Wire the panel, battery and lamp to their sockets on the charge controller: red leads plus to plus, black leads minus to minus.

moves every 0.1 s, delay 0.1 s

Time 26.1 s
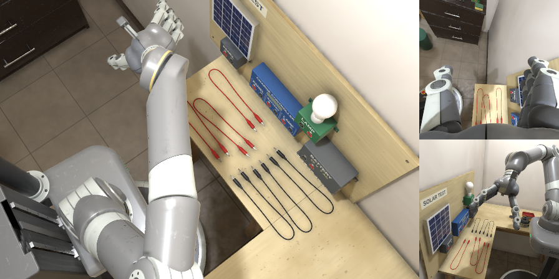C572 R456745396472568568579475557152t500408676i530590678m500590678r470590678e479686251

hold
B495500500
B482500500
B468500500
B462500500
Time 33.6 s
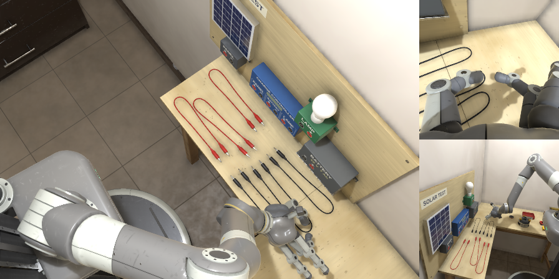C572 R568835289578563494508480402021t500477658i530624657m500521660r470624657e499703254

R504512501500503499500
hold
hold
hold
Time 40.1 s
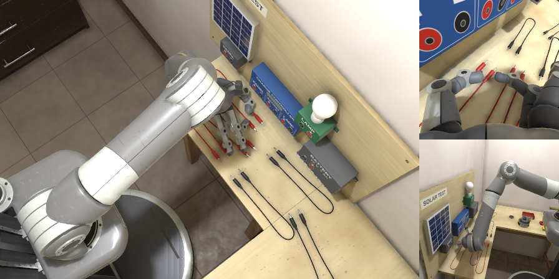C572 R528838378572562468472484405021t500477658i530624657m500521660r470624657e489714344

hold
R500500499500500500500
hold
hold
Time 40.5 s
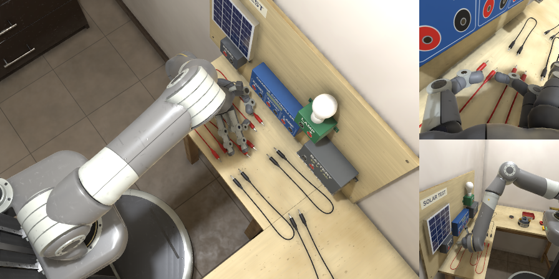C572 R528839378572562469472484405021t500477658i530624657m500521660r470624657e489715344

R501501499
R501503498
R502505497500499500500
R502505497
R501505497
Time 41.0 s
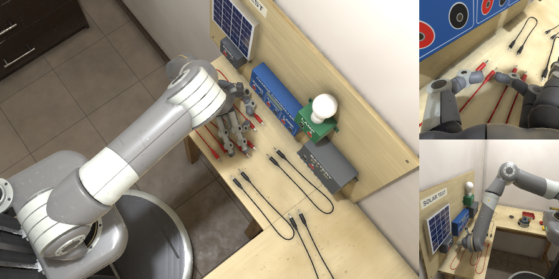C572 R529840377572562469473484405021t500477658i530624657m500521660r470624657e489716344

R501505498
R501505499
R501505499
R501506498
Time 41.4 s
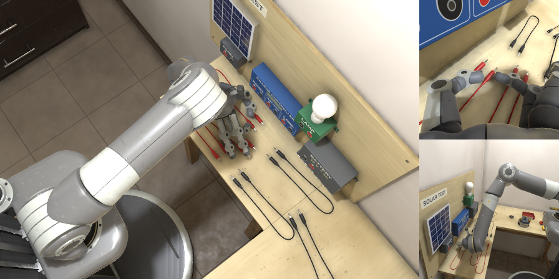C572 R529842376572562469473484405021t500477658i530624657m500521660r470624657e490717344

R502506498
R502505499
R501503499t500499500e504505497
R501503499e504503496
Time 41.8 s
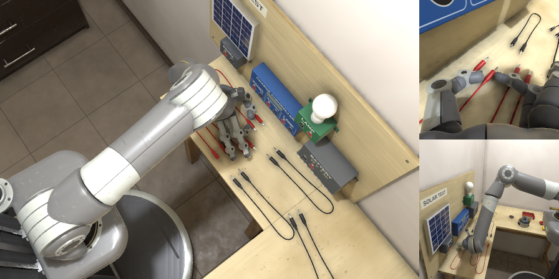C572 R530844376572562469473484405021t500477658i530624657m500521660r470624657e490719344

Re501502499
Rt500499501
R500500500
hold
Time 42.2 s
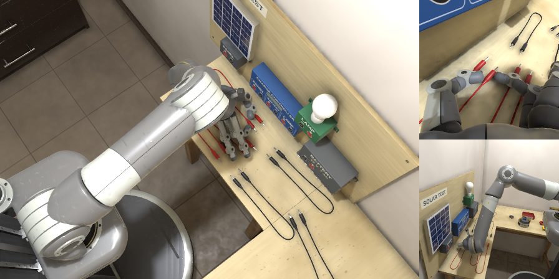C572 R530845376572562470473485405020t500477657i530624657m500521660r470624657e491719343

Rt500498501
hold
hold
hold
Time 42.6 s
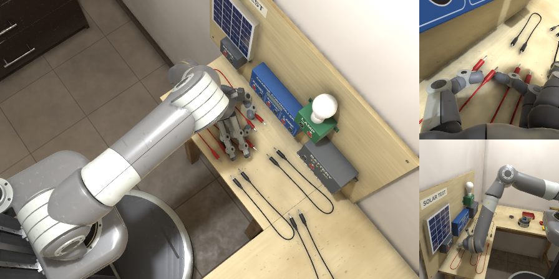C572 R530845376572562470473485405021t500477658i530624657m500521660r470624657e491719343

hold
R501503498499506501500t500505500m500495500
R502505497499513501500
R503505497499515500500m500495500
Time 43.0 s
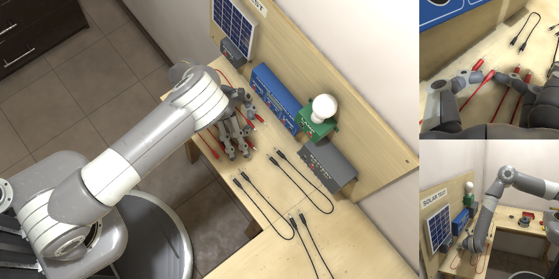C572 R530845376571562467470485406020t500477658i530624657m500520660r470624657e491720344

R502504496499515500500t500504500m500495500
R502504496499516500500m500495500
R502504497499515500500t500503500m500495500e498516507
R501504498498509501500t500503501m500495500
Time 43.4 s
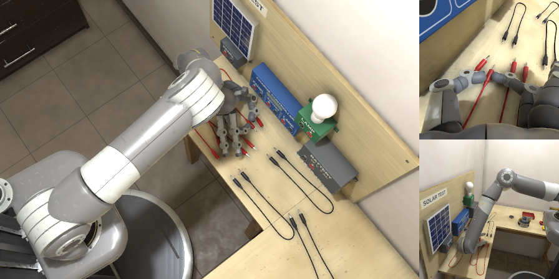C572 R530845375562563453450486415008t500482657i530624657m500514660r470624657e489723347

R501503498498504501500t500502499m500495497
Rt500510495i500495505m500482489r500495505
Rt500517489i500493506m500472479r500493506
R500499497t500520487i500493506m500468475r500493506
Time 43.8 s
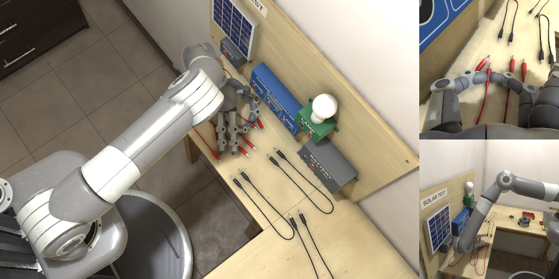C572 R530845375558563448443485419004t500484657i530624658m500512660r470624658e489726348

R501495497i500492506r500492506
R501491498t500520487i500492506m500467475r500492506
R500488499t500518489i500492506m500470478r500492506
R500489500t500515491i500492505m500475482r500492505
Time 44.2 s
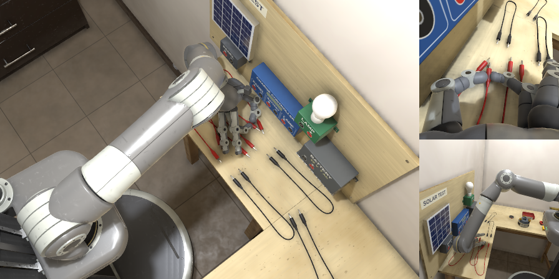C572 R530844374557563447443484419004t500485657i530615665m500512661r470615665e489724348

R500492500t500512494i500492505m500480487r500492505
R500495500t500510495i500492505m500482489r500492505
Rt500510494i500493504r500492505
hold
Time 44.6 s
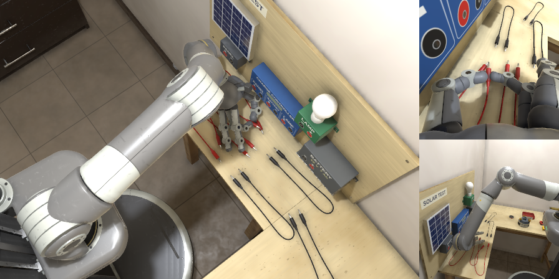C572 R530839374557562447443484419003t500485658i530604672m500511662r470605672e488721347

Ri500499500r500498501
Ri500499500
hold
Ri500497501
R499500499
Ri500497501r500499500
